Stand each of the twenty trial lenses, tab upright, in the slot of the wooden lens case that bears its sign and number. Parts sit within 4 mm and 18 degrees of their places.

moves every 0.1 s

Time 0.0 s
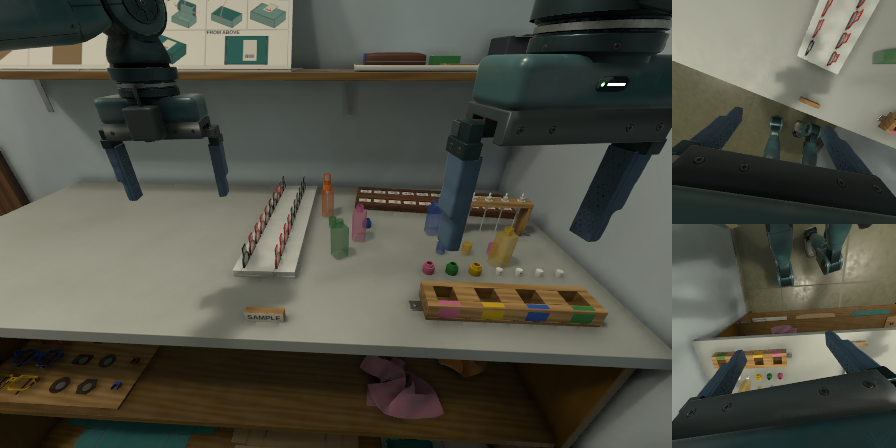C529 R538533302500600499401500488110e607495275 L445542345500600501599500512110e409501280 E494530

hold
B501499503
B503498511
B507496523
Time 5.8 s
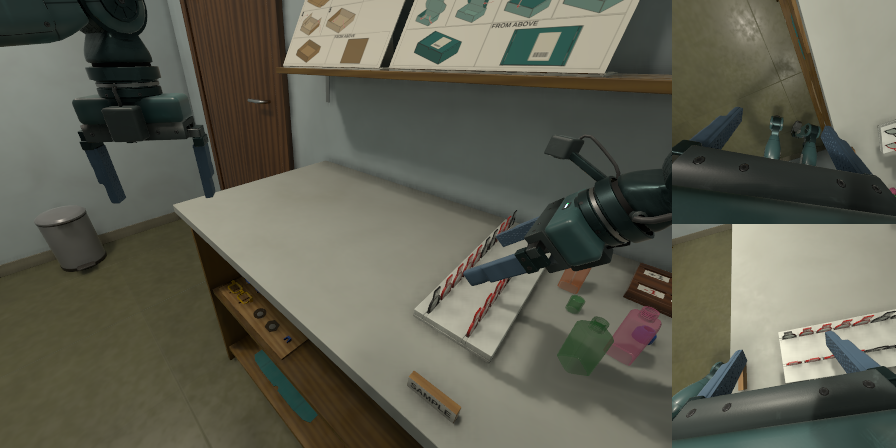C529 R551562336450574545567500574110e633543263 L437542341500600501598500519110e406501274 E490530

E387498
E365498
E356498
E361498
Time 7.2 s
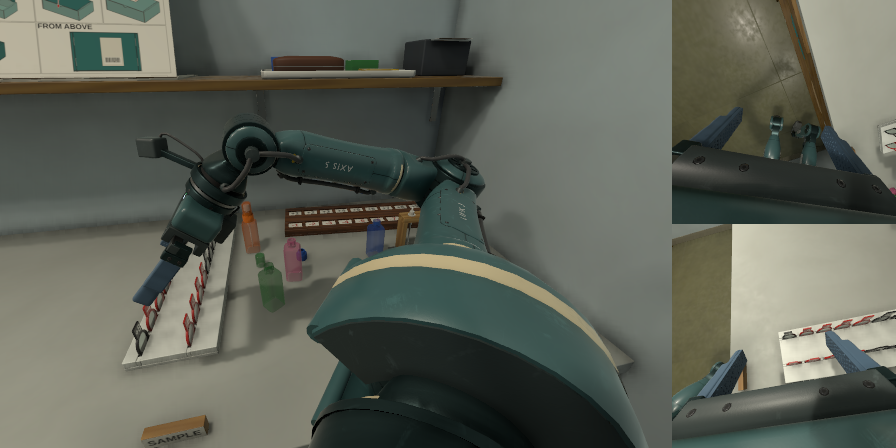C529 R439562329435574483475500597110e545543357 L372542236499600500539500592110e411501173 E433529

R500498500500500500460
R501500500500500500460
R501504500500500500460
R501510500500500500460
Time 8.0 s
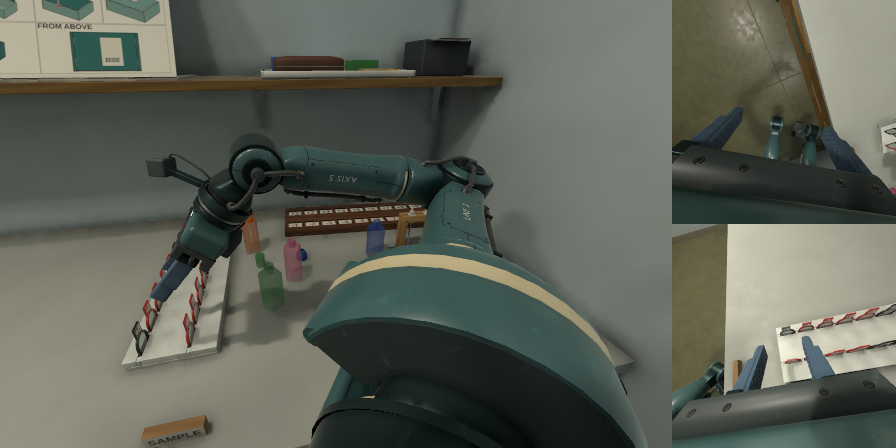C529 R440568329435574484476500597049e548543355 L372542236499600500539500592110e411501173 E433529

R501517501
R501517501500501500500
R501517500
R501516500
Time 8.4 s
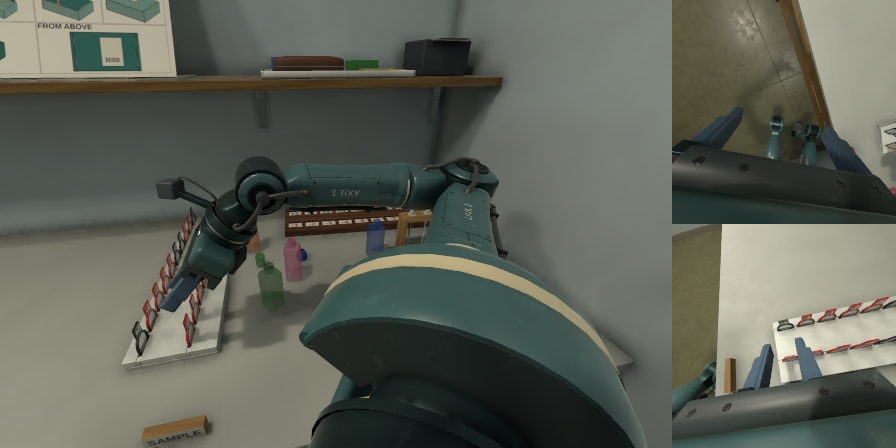C529 R440577329435574485477500597032e549544355 L372542236499600500539500592110e411501173 E433529

R501515501
R501513501
R501510500
R500506500
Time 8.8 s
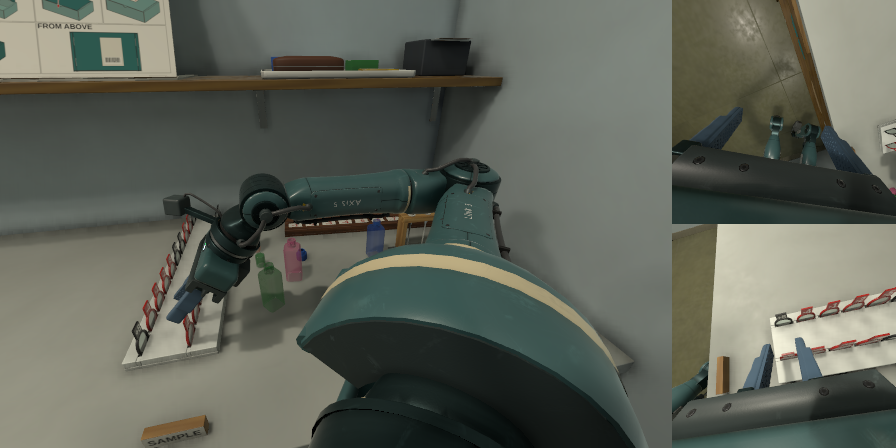C529 R441582330435574485477500597032e550544354 L372542236499600500539500592110e411501173 E433529

R500504500
hold
hold
hold
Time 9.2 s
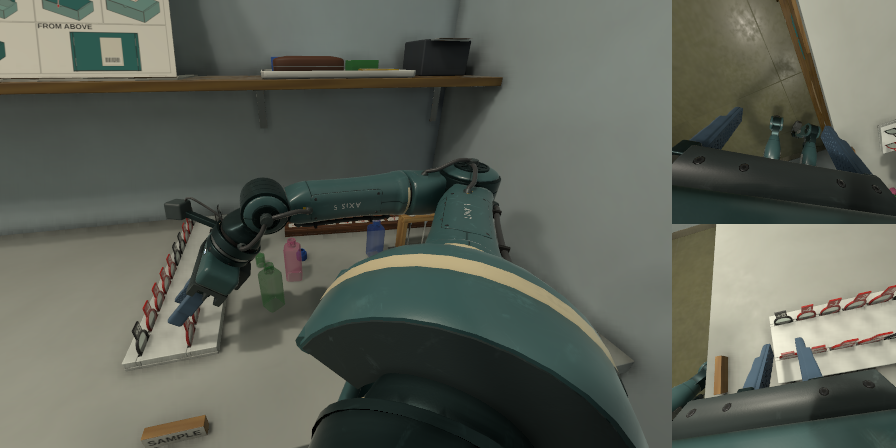C529 R441583329435574485477500597032e550544354 L372542236499600500539500592110e411501173 E433529

R498509500
R497518501500500500495
R498518501
R500512501
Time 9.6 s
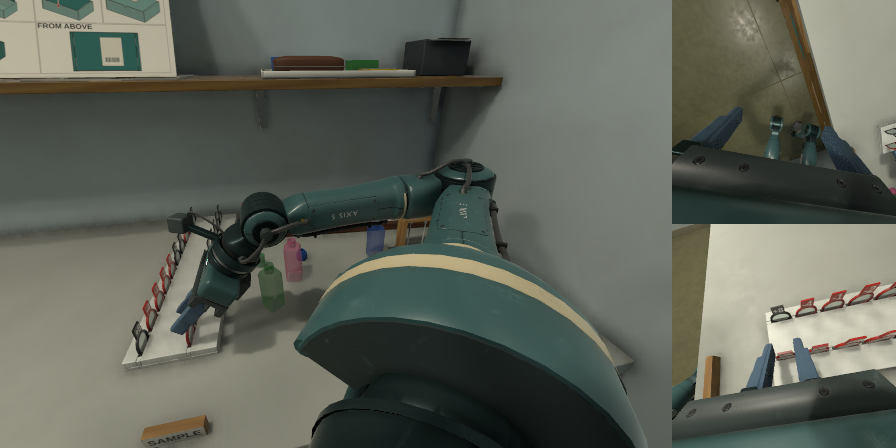C529 R440589330435574484477500597027e549544355 L372542236499600500539500592110e411501173 E433529

R500506500
hold
hold
R500500500500500500490
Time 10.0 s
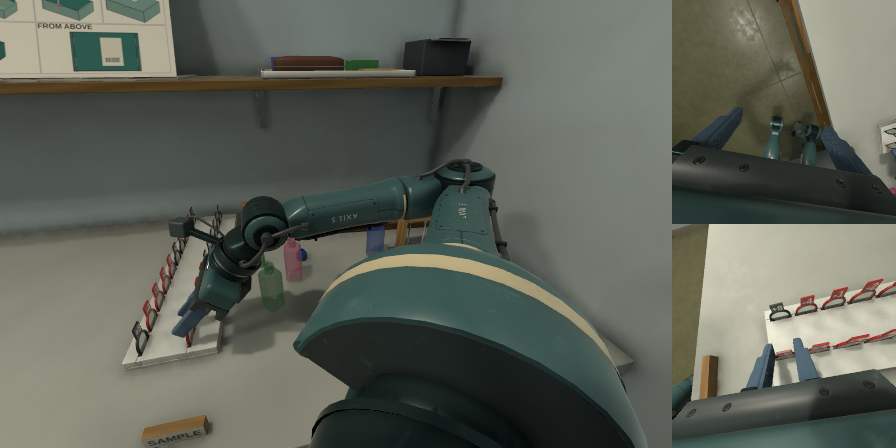C529 R440590330435574485477500597026e549544355 L372542236499600500539500592110e411501173 E433529

hold
hold
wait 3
R500496500
R500491500
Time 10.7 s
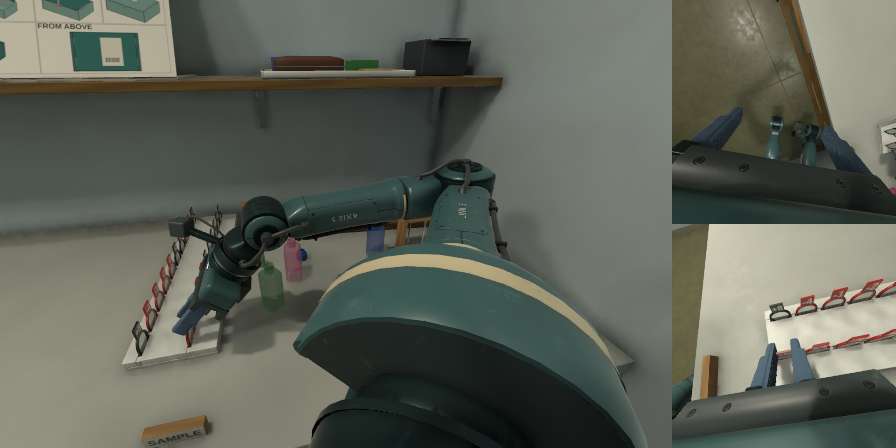C529 R440590330435574485477500597019e549544355 L372542236499600500539500592110e411501173 E433529

R500485500
R502479501
R508473508500502500500
R514469517500504500500
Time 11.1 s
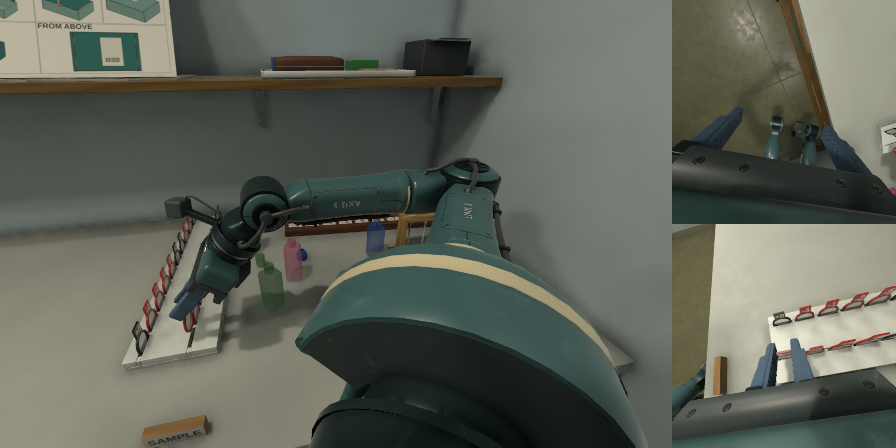C529 R441583330435574485477500597019e551543354 L372542236499600500539500592110e411501173 E433529

R518469527500506500500
R520471534500509500500e521500489
R522475539500512500500e521503488
R524478542500515500500
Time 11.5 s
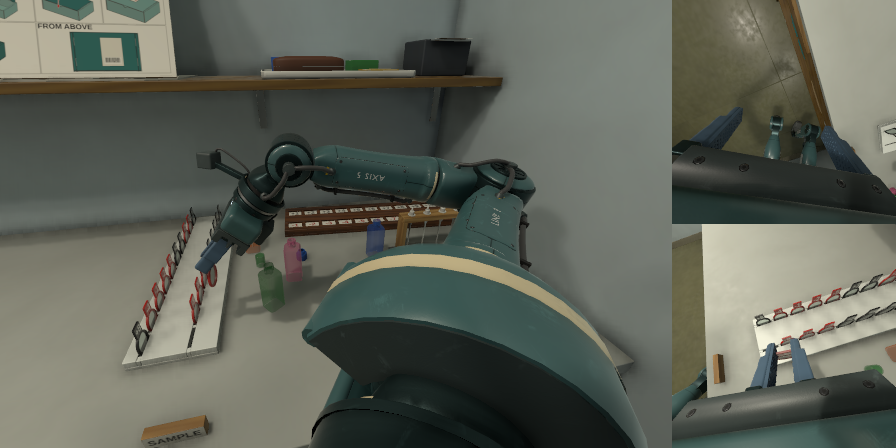C529 R449569345433574494490500600019e560543349 L372542236499600500539500592110e411501173 E433529

R526482544500517500500
R528486544500518500500
R531490544500519500500
R534493544500520500500
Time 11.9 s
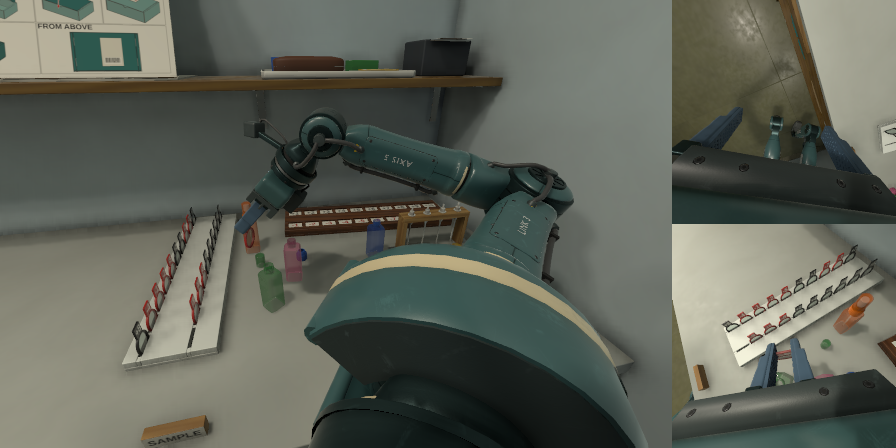C529 R461562363434574511516500599019e569543343 L372543236499600500539500592110e411501173 E433529

R536496545500520500500e518501484
R537500545500520500500e517502484
R538503544500520500500e514499485
R539506543500519500500e514499485
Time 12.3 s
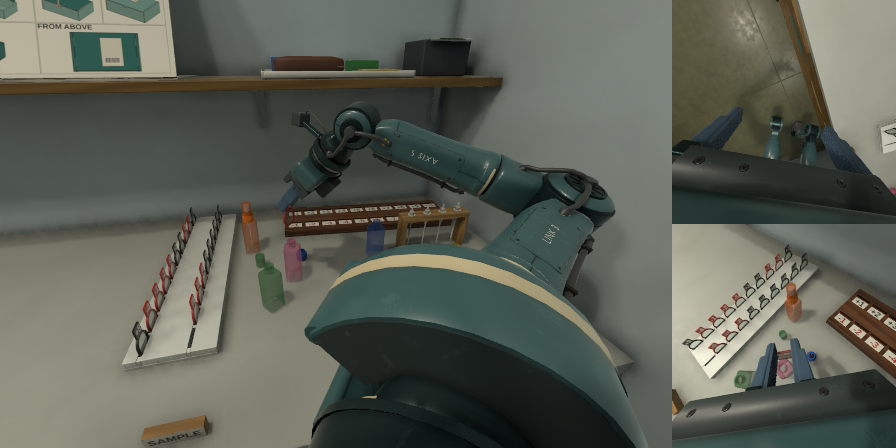C529 R475562380439574527541500591019e576543336 L372543236499600500539500592110e411501173 E433529

R540507542500519500500e511498487
R540509542500520500500e508498490
R540511541500520500500e507497491
R540513541500520500500e505496493
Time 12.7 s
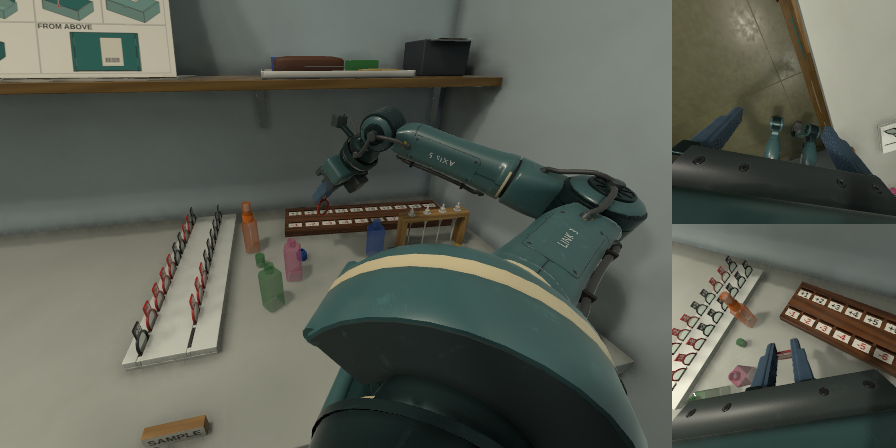C529 R494565400450574545567500574019e580542331 L372542236499600500539500592110e411501173 E433529

R539514540500520500500e502497497
R537515538500520500500e500499500
R536515536500520500500e498499503
R534515534500520500500
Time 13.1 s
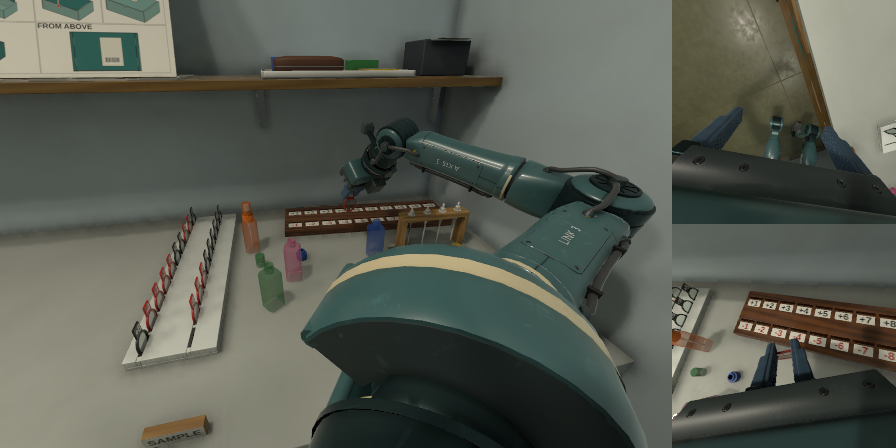C529 R508571415463574556584500555019e580541331 L372542236499600500539500592110e411501173 E433529

R531515532500519499500
R529515529500518499500
R526513526500517500500
R523513522500515500500
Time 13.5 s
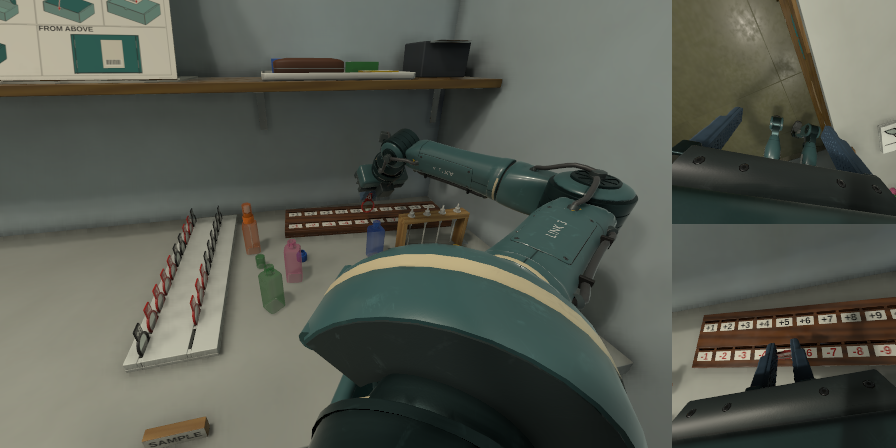C529 R522578429482574564596500527019e578541334 L372543236499600500539500592110e411502173 E433529

R517511517500511500500
R513509513500508500500
R508507507e498504502
R503505502
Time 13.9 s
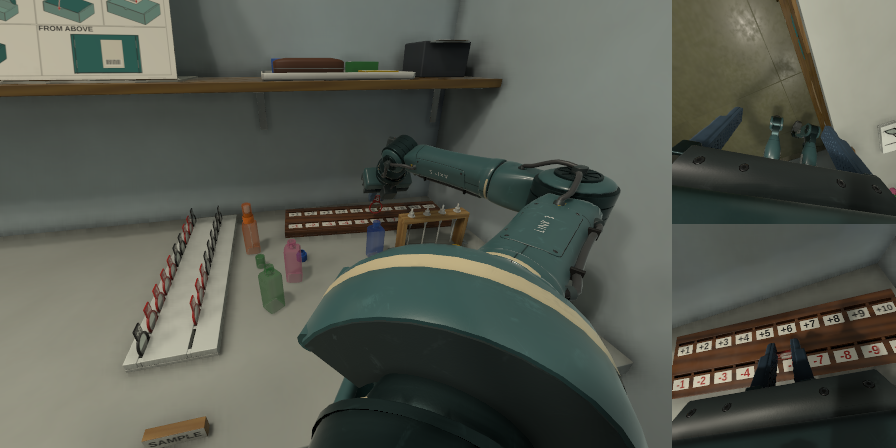C529 R528582435490574566599500515019e576540336 L372543236499600500539500592110e411501173 E433529

R500502500501501500500
hold
R500500500500500500500
hold
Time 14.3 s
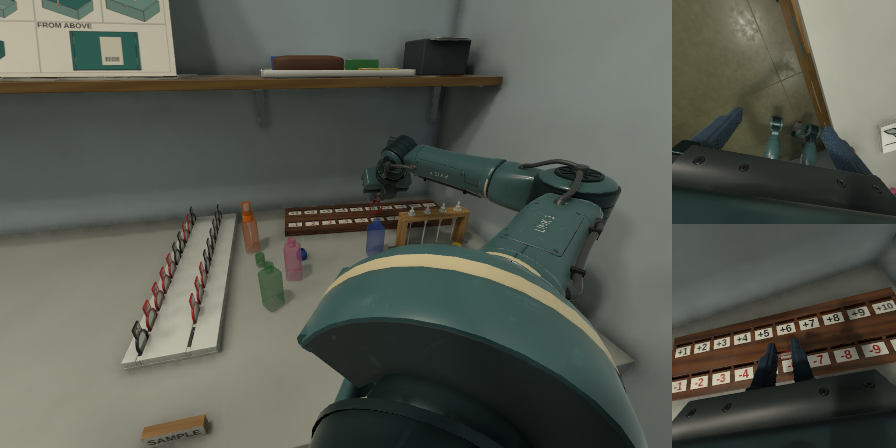C529 R528582435490574567599500514019e576540336 L372542236499600500539500592110e411501173 E433529

hold
hold
R500501501
R501503503
R502504504
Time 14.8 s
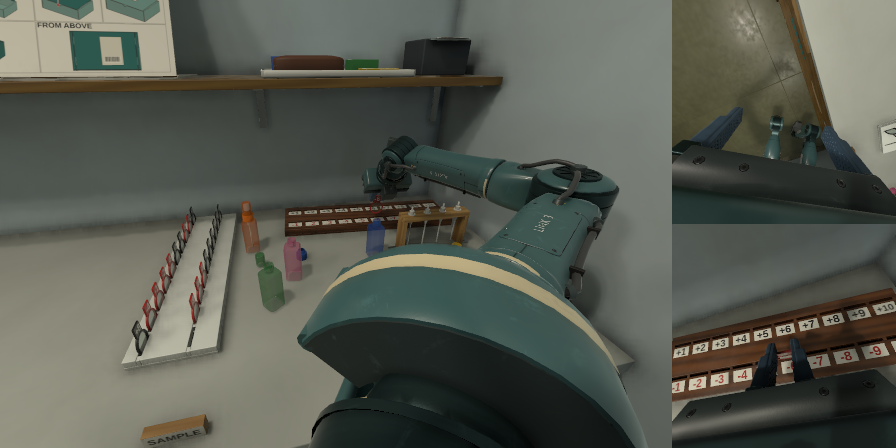C529 R528583436490574566599500515019e576540336 L372542236499600500539500592110e411501173 E433529

R501505502
R501505500
R500506500
R500506500
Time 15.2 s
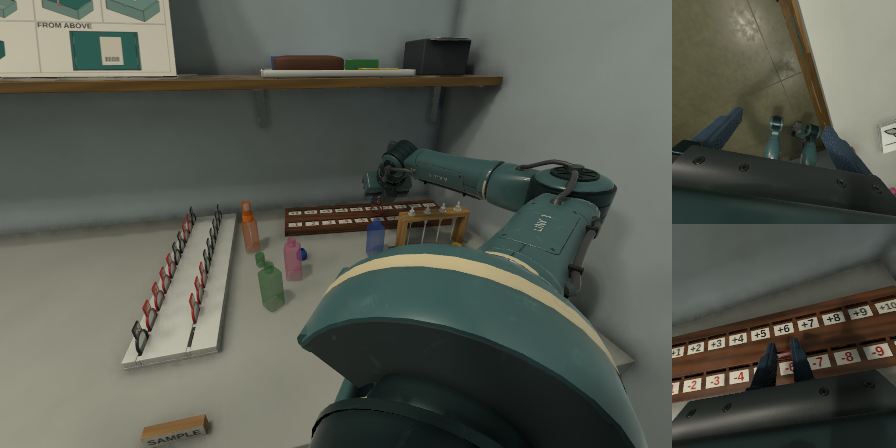C529 R529585436490574566599500515019e575540337 L372542236499600500539500592110e411501173 E433529

R500506500
R500505500
R500505500
R500505500
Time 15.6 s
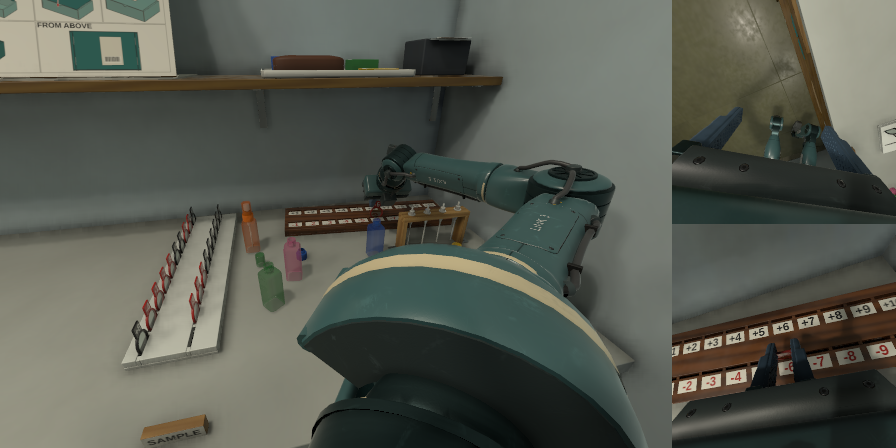C529 R529587436490574566599500515019e575540337 L372542236499600500539500592110e411501173 E433529

R500506500
R500505500
hold
hold
hold
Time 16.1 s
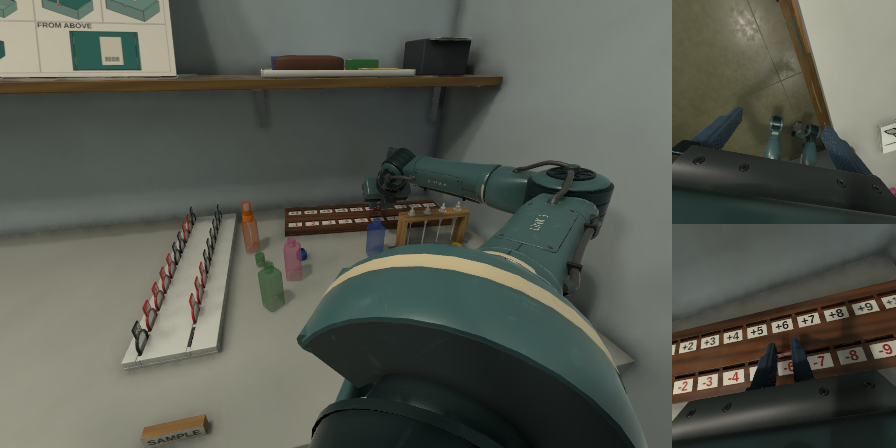C529 R529589436490574566599500515019e575541337 L372542236499600500539500592110e411501173 E433529

R500500500500500500509
hold
hold
hold
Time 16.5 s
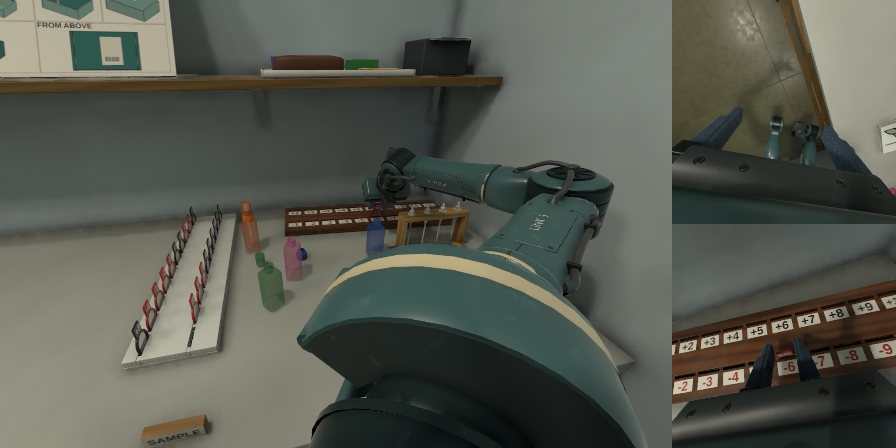C529 R529589436490574566599500515028e575541337 L372542236499600500539500592110e411501173 E433529

hold
hold
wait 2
R500489500500500500504
R498478498
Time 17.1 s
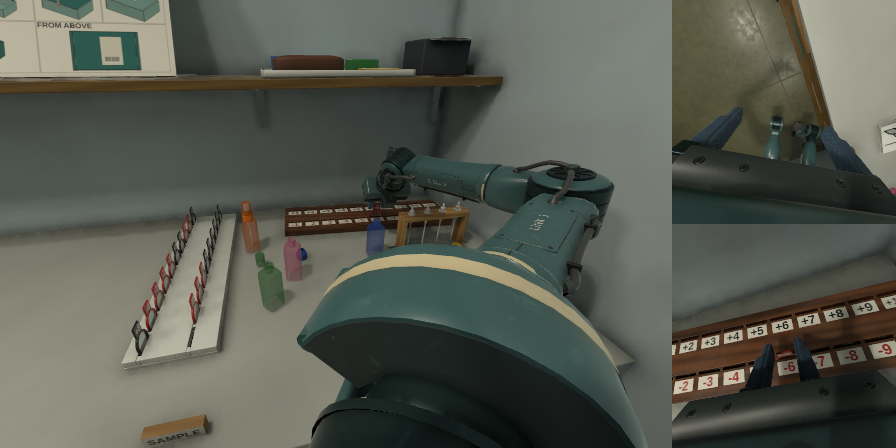C529 R529589436490574566599500515028e575540337 L372542236499600500539500592110e411501173 E433529

R491473492500497500500
R482475484500493500500e504500496
R474478477500489500500e505501495
R467481472501487500500e506500493
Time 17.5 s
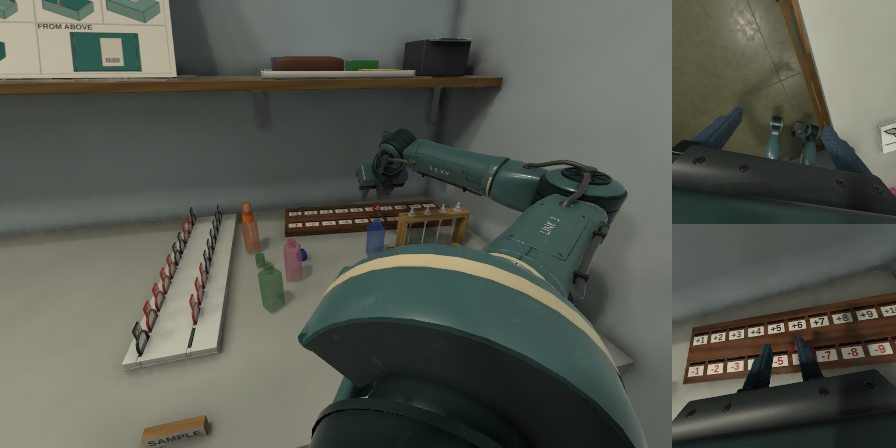C529 R522577430484574565597500523032e577541335 L372543236499600500539500592110e411501173 E433529

R462484467501485500500e505500494
R458487463500483501500e504500495
R456489462500481501500e502502498
R456492461500481501500
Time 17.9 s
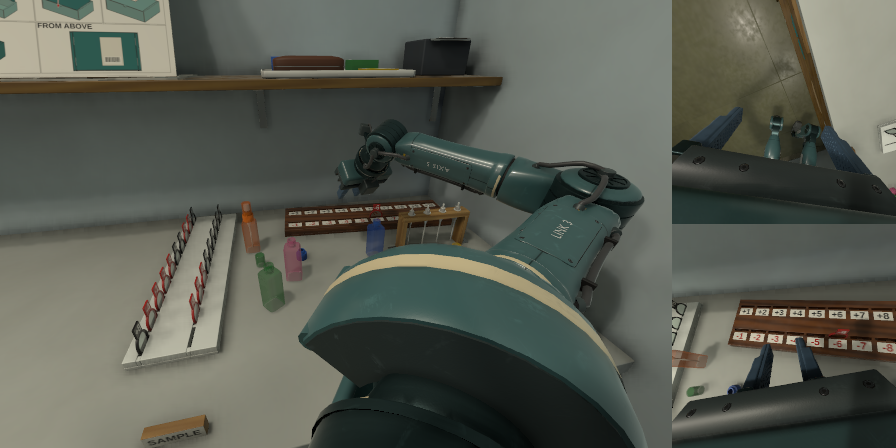C529 R505571415469573560589500546032e579540333 L372542236499600500539500592110e411501173 E433529

R455493461500481501500
R456495460500480500500
R456497459500480500500e494504507
R456498459500480501500
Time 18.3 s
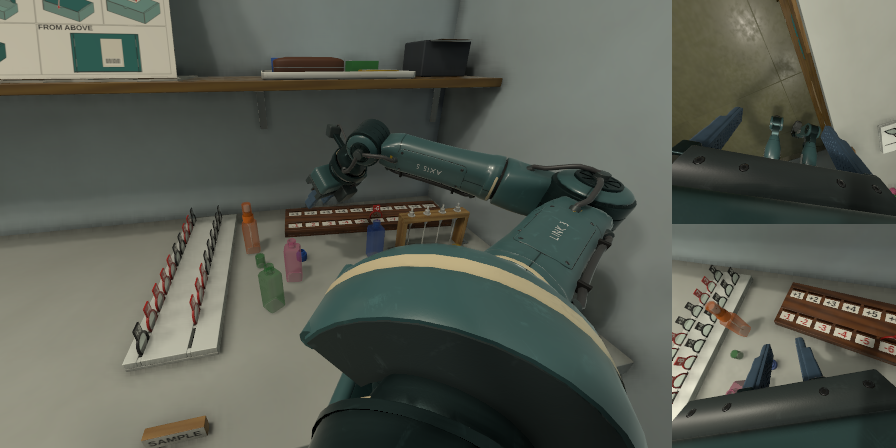C529 R486569398453573549572500569032e577541334 L372543236499600500539500592110e411501173 E433529

R456499459501480501500
R457500459501480501500
R458502458500480501500
R458503458500480501500
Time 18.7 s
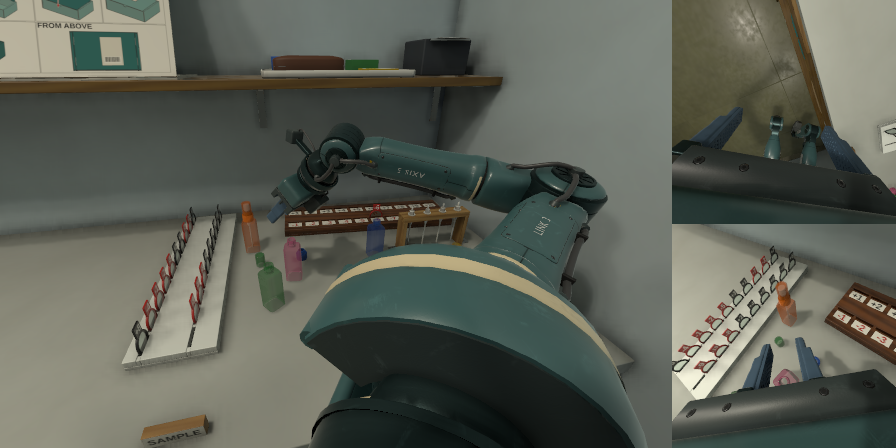C529 R470569383441572536553500585032e573541339 L372542236499600500539500592110e411501173 E433529

R459504457500480501500e480505518
R460505457500481500500
R460506456500481500500
R461507456501480501500
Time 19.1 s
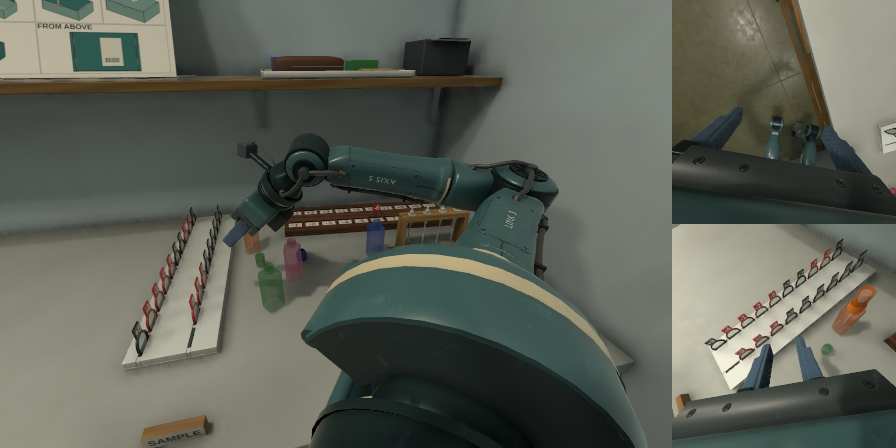C529 R451571362432572516523501597032e563543347 L372542236499600500539500592110e411501173 E433529

R462508456501481501500
R463509456500482501500
R464511456500483500500
R466513456500485500500
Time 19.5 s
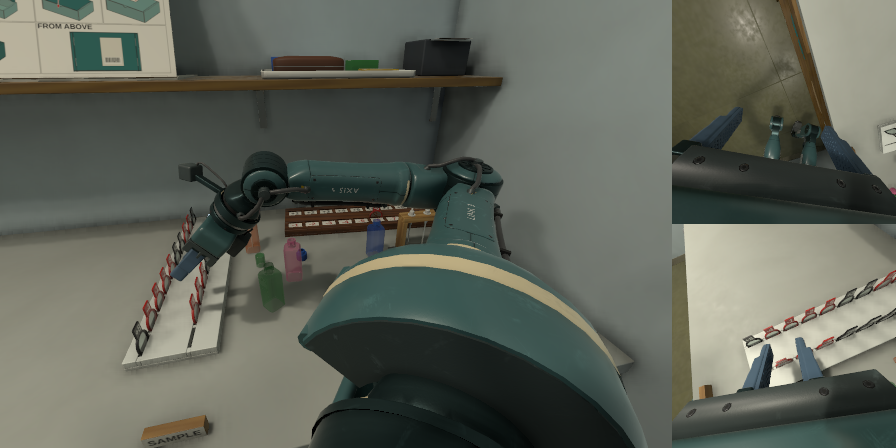C529 R437575345430571499499500600032e548544355 L372542236499600500539500592110e411501173 E433529

R469514459500487501500
R474515464500489501500
R482514474500491500500
R488512483500494500500
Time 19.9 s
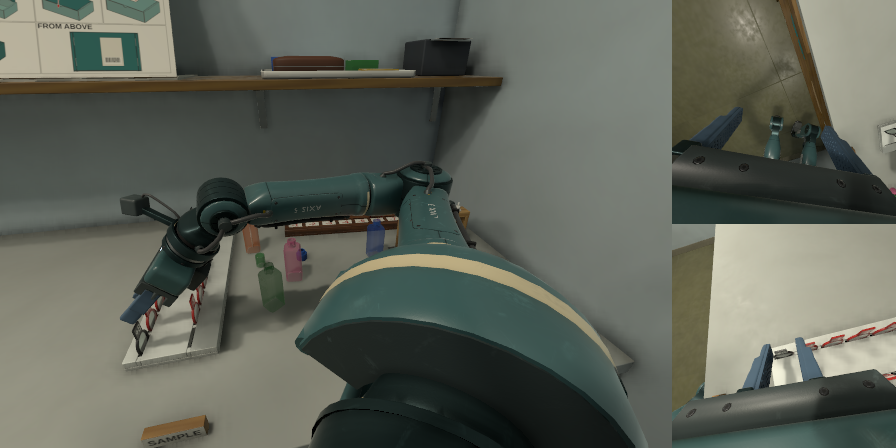C529 R425581329431571487481500598032e534547359 L372542236499600500539500592110e411501173 E433529

R494508492500497500500
R498505497
hold
hold
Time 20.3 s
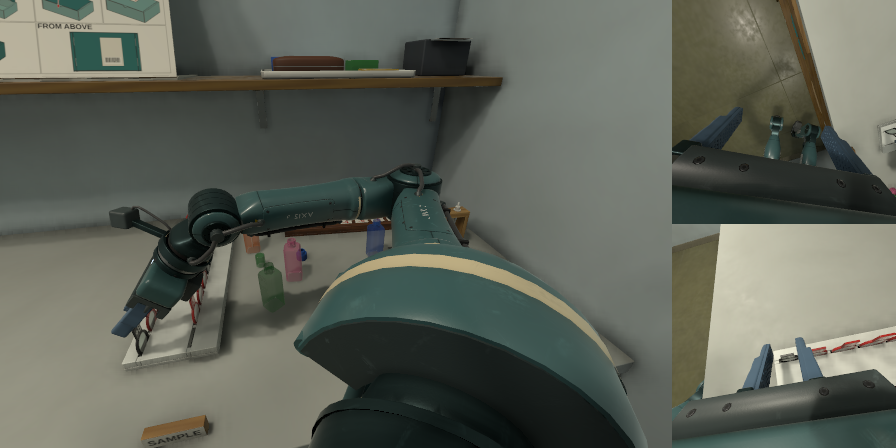C529 R423584325431571484477500597032e532548360 L372542236499600500539500592110e411501173 E433529

hold
R500508501
R500515501500499500495
R500516500
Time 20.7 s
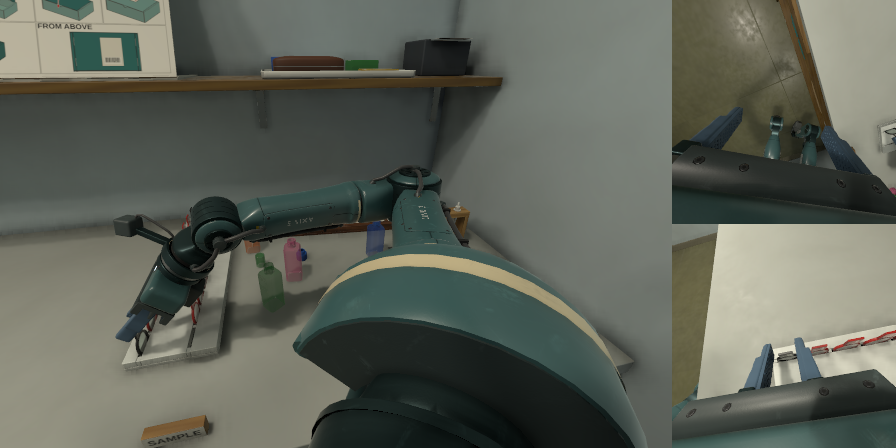C529 R423587325432571483477500597030e532548360 L372542236499600500539500592110e411501173 E433529

R500511500
hold
R500502500
hold
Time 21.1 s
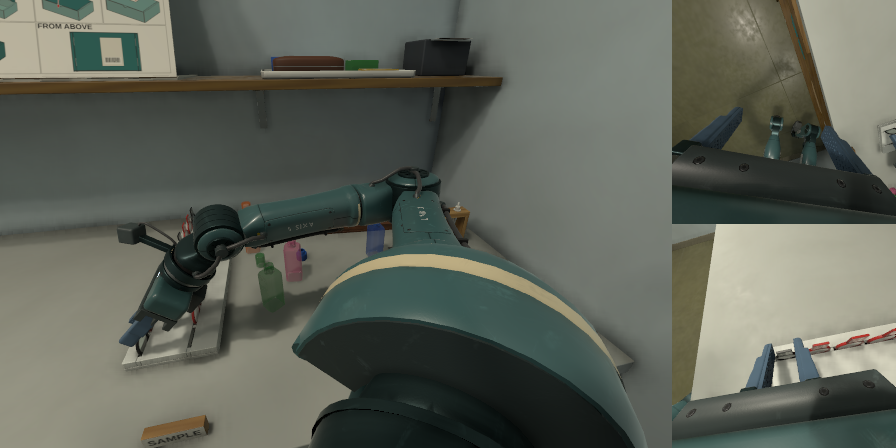C529 R423590325432571483476500597027e532549360 L372542236499600500539500592110e411501173 E433529

R500500500500500500489
hold
hold
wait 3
R500496500
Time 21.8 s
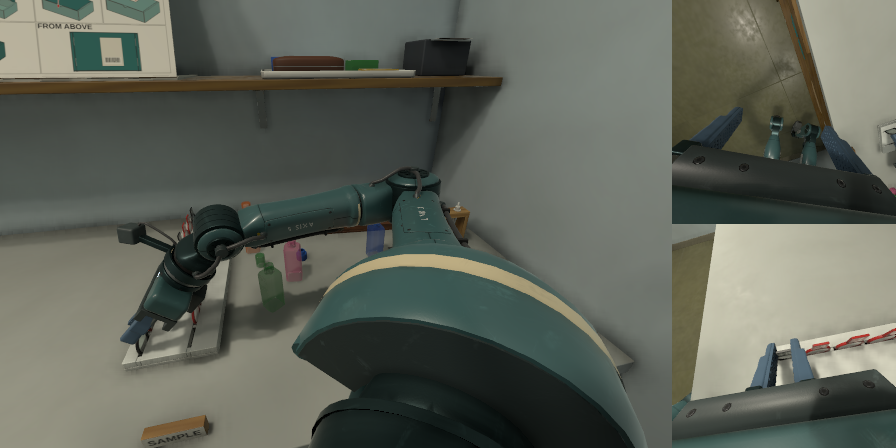C529 R423590325432571483476500597019e532549360 L372542236499600500539500592110e411501173 E433529

R500491500
R500485500
R502481500500501500500
R509476505500502500500
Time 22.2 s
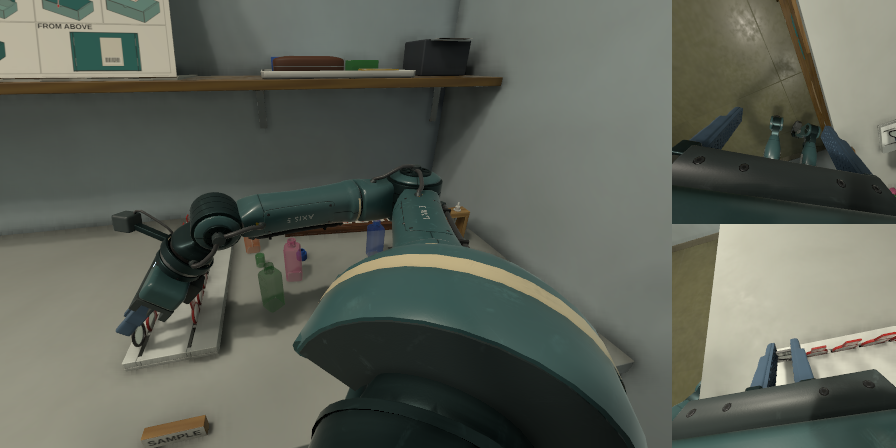C529 R423585325431571484477500597019e532548360 L372542236499600500539500592110e411501173 E433529

R516474512500504500500
R522475521500506500500
R525478529500507500500
R528481536500509500500
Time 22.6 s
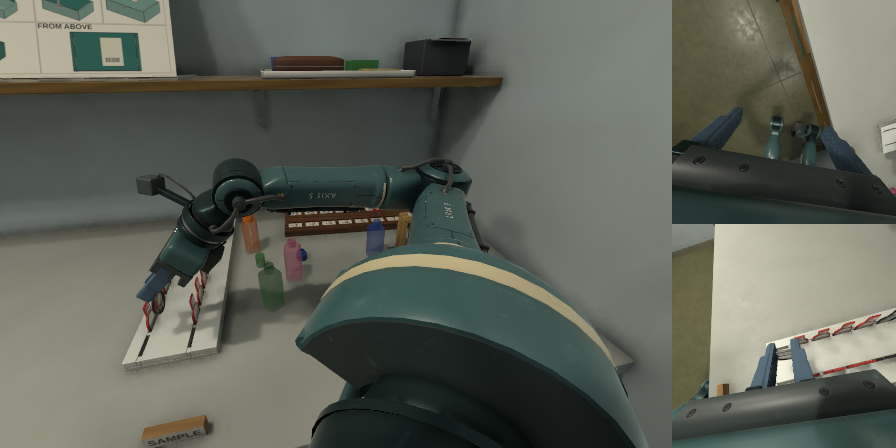C529 R432574334430571489485500599019e543544357 L372542236499600500539500592110e411501173 E433529

R531483540500511500500
R533486542500513500500e537499483 Le500500500
R535489544500514500500
R536491545500515500500
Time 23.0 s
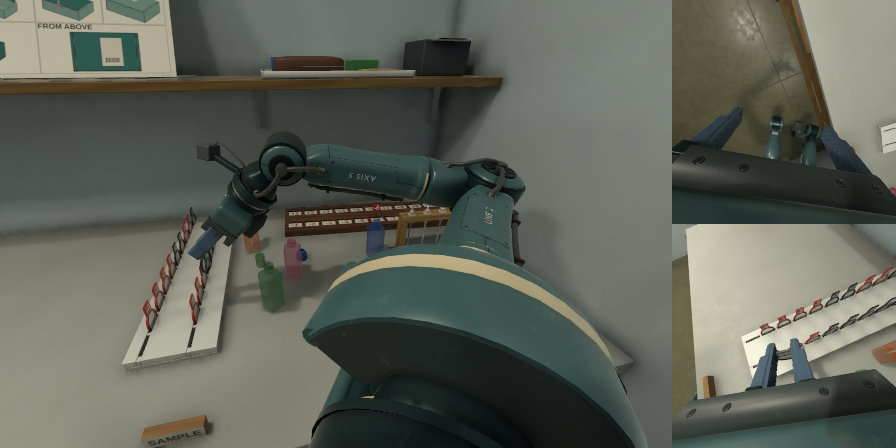C529 R445568352429571502503500600019e558543350 L372542236499600500539500592110e411501173 E433529

R537494545500516500500
R538495544500517500500
R539496544500517500500e523501481
R540498543500517500500e522504481
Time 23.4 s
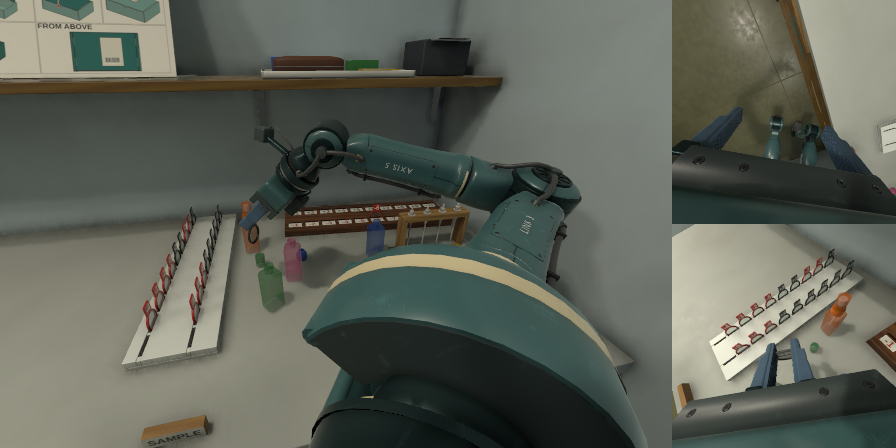C529 R461565371432571519526500596019e570543342 L372542236499600500539500592110e411501173 E433529

R540500543500517500500
R541501543500518500500
R541502542500518500500
R542502541500518500500
